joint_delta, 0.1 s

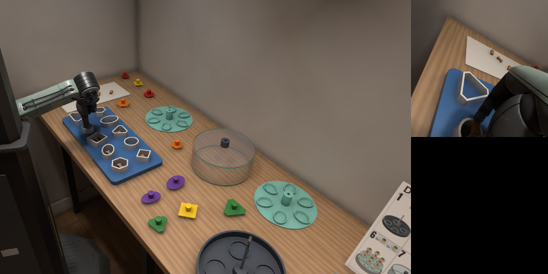R joints 84 -11 121 39 -103 -76, 236 -264 72, 1 0 -100, 100 5 1, 13, tips 21 33 149, 21 77 150, 9 54 77, -13 51 68. Torso joints 774. Base. Camera -919 -326 812, 75 -31 -58, -31 -95 10

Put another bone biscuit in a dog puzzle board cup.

R499501499500499498487t500503499i500497499m500500502r500500501 B500500500
